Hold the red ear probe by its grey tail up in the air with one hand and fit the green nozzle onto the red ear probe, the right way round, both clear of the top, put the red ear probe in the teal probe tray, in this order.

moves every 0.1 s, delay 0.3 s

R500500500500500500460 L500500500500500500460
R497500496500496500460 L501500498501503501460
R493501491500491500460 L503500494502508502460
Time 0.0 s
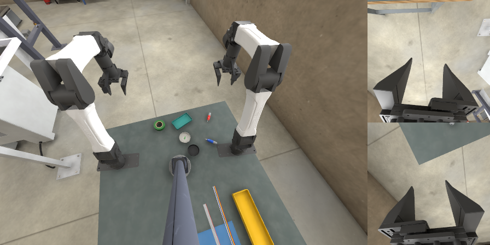C561 R565626383500600500401500490074 L417627368500600500401500490075

R487502483500482500473 L506500489503516505471
R480503475500474500500 L510500484505524507500
R476505469500467501500 L513500481506530509500
R476505467501465501500 L514500480506532510500
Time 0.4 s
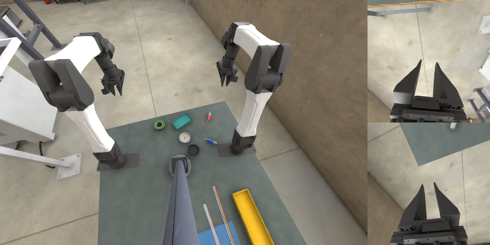C561 R562626380499600500402499479016 L418627366498600502400498499022

R475505465501464501500 L515500480507533510500
R474504466500465501500 L515500480507532510500
R474504466500465500500 L516500479508532509500
R473504466500464500500 L516500478509533509500
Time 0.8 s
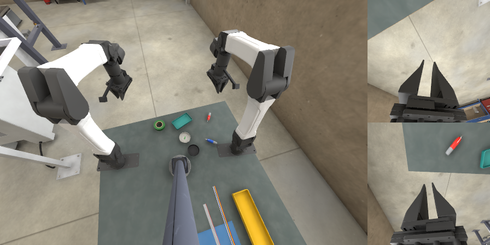C561 R553628368498600500421499439016 L423627358489598514409485538022

R474505466500464501500 L515500478509532508500
R475505466500465501500 L515500480510532508500
R476505466500465501500 L515500480510532508500
R475505466500464501500 L516500479511532508500
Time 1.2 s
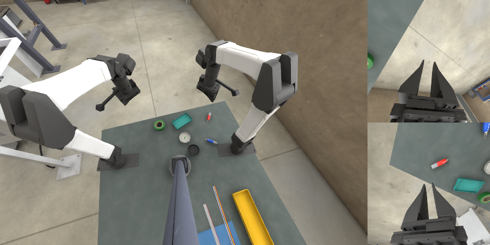C561 R542630354498600499462498408016 L430627349488594532439468572022

R475505466500464501500 L517499478511531507500
R474504465500464501500 L517497477512532506500
R475503465500464501500 L518497476513532505500
R475503466500465501500 L518498475513532505500
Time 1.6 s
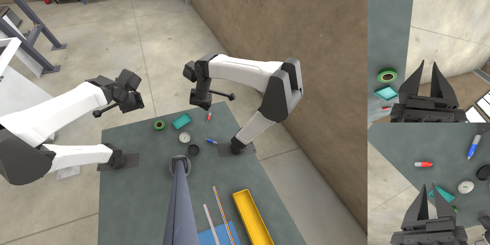C561 R532632341497600498507498400016 L437627341497588548475453585022

R476503465500464500500 L518500475513532505500
R475504465500464501500 L518500476514532504500
R475505465500465501500 L519500476514531503500
R475505465500464501500 L520500475515531501500
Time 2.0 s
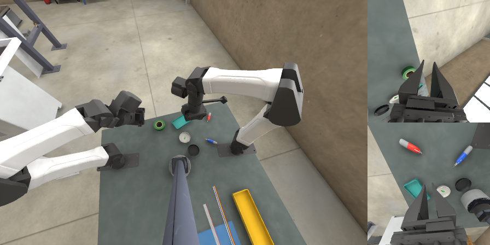C561 R523633330498600497547498412016 L443626332513580558510440580022

R475506467500464501500 L521500474515531500500
R475506469500465501500 L520499474515531499500
R477510474500470501500 L519499475513529499500
R482516480500479500500 L517499477511525499500
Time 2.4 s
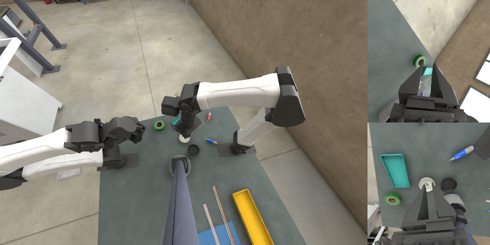C561 R514635317498600496581499442016 L450626323537569562539427557022

R489520488500488500500 L514500481509520500500
R495519494 L510500487507514500500
R499513497 L506500493504509500500
R500507499
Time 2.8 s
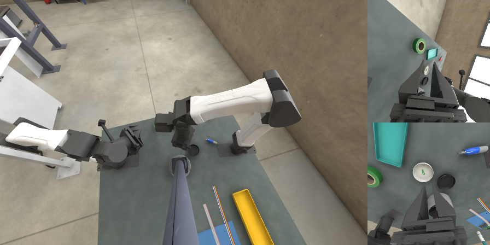C561 R507640309499600496595500469016 L457626314558559556552420530022

L501500499
hold
hold
R497505503499499500500
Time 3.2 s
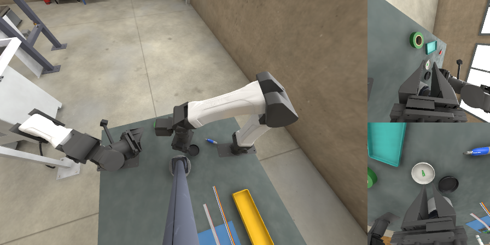C561 R507643309498600496595500470016 L458626312562557554554419523022

R495510507499498500500
R494514508500498500500
R495517507500498500500
R497516504
R499512501
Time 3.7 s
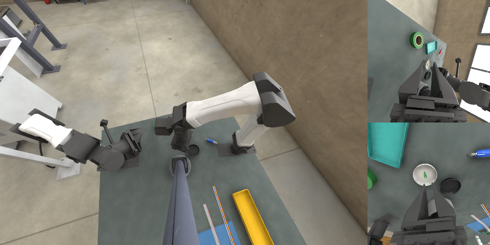C561 R505646311499600495596500471016 L458626312563557554554419523022

R500507500
hold
hold
hold
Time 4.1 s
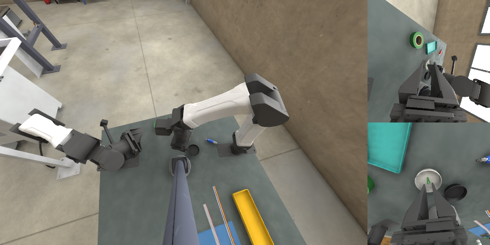C561 R505651312499600495596500472016 L458626312563557554554419523022

hold
R500503500500501500495
R499505500
R499506500
R500506500
R500505500
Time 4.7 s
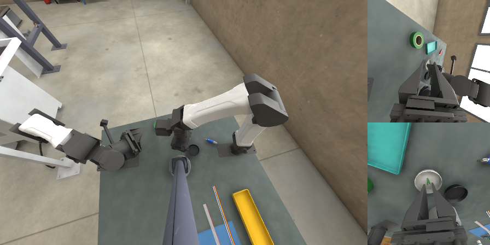C561 R505652312499600495596500471011 L458626312563557554554419523022

R499504499
hold
hold
hold
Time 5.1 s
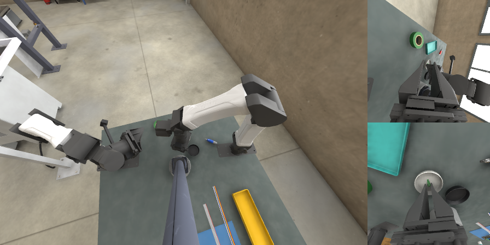C561 R505653311499600495596500471011 L458626312563557554554419523022

R499502500
R500502500500501500497
hold
R500502499499500500497
R500502499499500500500
hold
R501502499499500500507
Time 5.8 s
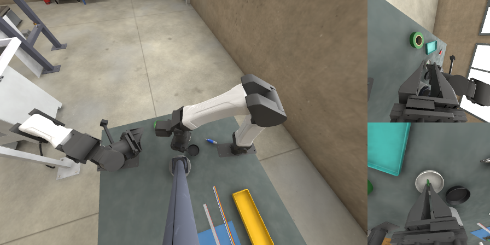C561 R504653312498600496596500471006 L458626312563557554554419523022

hold
hold
hold
hold
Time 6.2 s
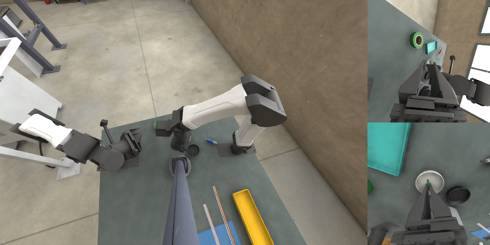C561 R504653312498600495596501471006 L458626312563557554554419523022

R501492499
R501481499499501499500
R500470502498506500500
R499467506496513501500
R500473510494522501500
R500482514492529501500
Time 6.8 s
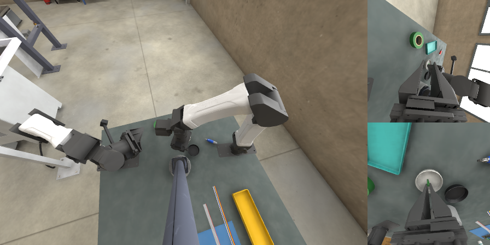C561 R505648312499600495595500470006 L458626312563557554554419523022

R500489516491534501500
R499492516491534501500 L501500500
R499493517490534500500 L508501501501500500500
R499493517490535500500 L518503503
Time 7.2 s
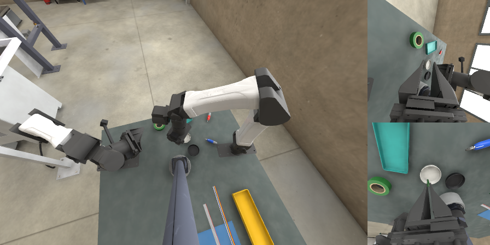C561 R504639316494599488582498443006 L458626312563557554554419523022

R499494517489535500500 L533504508501500499500
R499494517489534500500 L545504512501500498500
R499493517489534500500 L553504516501500497500
R498492518488534500500 L556505517
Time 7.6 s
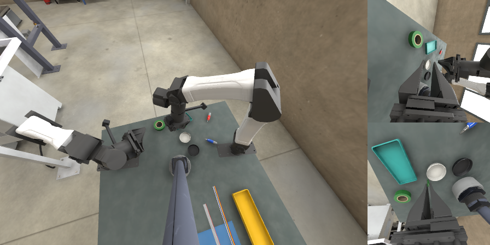C561 R504637323486597480549489413006 L463627313562557554554419522022

R498493518487534500500 L557506518501500498500
R499493518487534501500 L555507518502500499500
R499493518487534501500 L555507518502501499500
R498492518486534501500 L554506516501501498500
